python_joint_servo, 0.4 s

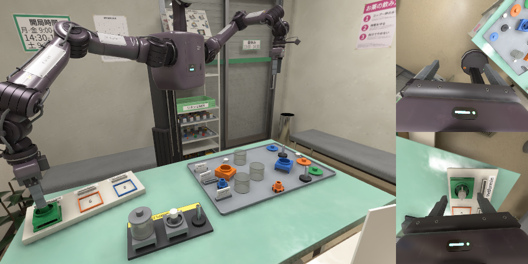R joints 63 114 -110 67 -51 27 -25, 57 -751 109, 0 0 -100, -96 26 0, 72. L joints 145 42 -137 99 -80 36 134, 483 284 377, 0 0 -100, 0 -100 0, 110. Torso joints 846. Base. Camera 698 -882 452, -51 79 -35, 85 53 -5
right.servo_j([1.093, 1.997, -1.923, 1.166, -0.883, 0.467, -0.430])
right.gripper.move(0.072)
left.servo_j([2.523, 0.738, -2.386, 1.734, -1.392, 0.627, 2.340])
left.gripper.move(0.110)
torso.move(0.846)
base.move(0.000, 0.000, 0.000)

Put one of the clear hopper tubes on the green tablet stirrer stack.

right.servo_j([1.050, 2.174, -1.666, 1.461, -1.066, 0.342, -0.370])
left.servo_j([2.524, 0.736, -2.386, 1.731, -1.394, 0.629, 2.338])
torso.move(0.844)
